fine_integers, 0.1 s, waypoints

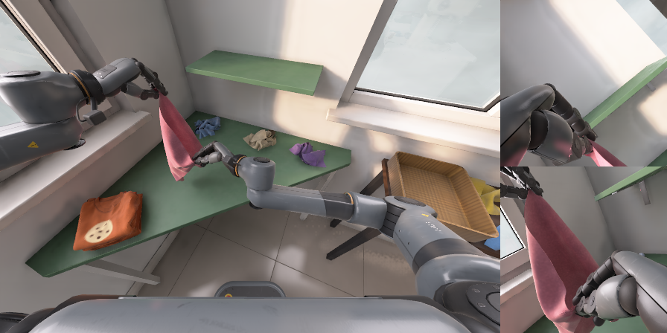R 480 167 1006, -6 90 -44, 98 12 13, 0, tips 16 48 123, 24 55 126, 6 50 125, -13 48 121. L 570 245 1186, 57 -34 -75, -63 40 -66, 0, tips 15 -43 123, 24 -51 125, 6 -51 126, -13 -47 121. Base. Head 0 50. Camera 127 0 1406, 64 0 -77, 0 -100 0
47983,16711,100631,-13784,-16994,-10057,0,1580,4807,12325,2416,5503,12596,560,5006,12491,-1260,4753,12127,56992,24498,118569,-12809,23157,-8645,0,1528,-4270,12329,2381,-5103,12503,560,-5071,12649,-1259,-4743,12119,0,0,0,11,8808

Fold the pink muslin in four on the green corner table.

46733,15635,101387,-15256,-17061,-10839,0,2047,7570,11019,2198,3398,11662,560,4133,12040,-1214,4753,12127,58034,23893,117869,-12129,23799,-8719,0,2077,-7040,10933,2287,-3372,11714,560,-3887,11993,-1307,-4770,12124,-64,0,5,71,8795
